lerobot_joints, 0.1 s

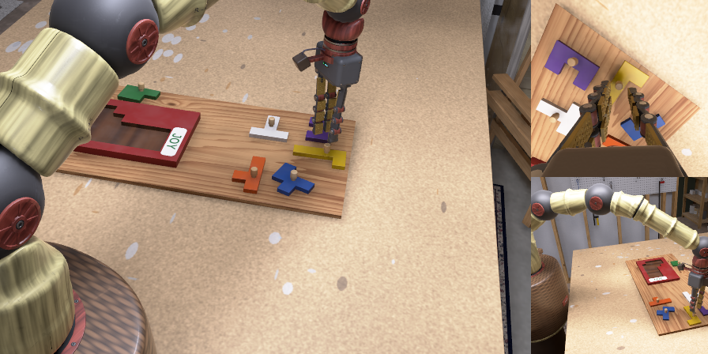R joints 3 58 16 47 -1 59 30, 837 -56 83, -1 0 -100, -54 -84 1, 26. Torso joints 416. Base. Camera -283 -512 864, 70 37 -61, 51 -86 6
{"j1.pos": 2.8, "j2.pos": 58.0, "j3.pos": 16.2, "j4.pos": 46.7, "j5.pos": -1.1, "j6.pos": 58.6, "j7.pos": 30.5, "grip.pos": 20, "t1.pos": 416.0, "forward.pos": 0.0, "left.pos": 0.0, "turn_left.pos": 0.0}

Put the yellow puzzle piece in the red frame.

{"j1.pos": 3.0, "j2.pos": 58.0, "j3.pos": 16.3, "j4.pos": 46.7, "j5.pos": -0.7, "j6.pos": 58.4, "j7.pos": 29.8, "grip.pos": 20, "t1.pos": 416.0, "forward.pos": 0.3, "left.pos": 0.0, "turn_left.pos": 0.0}
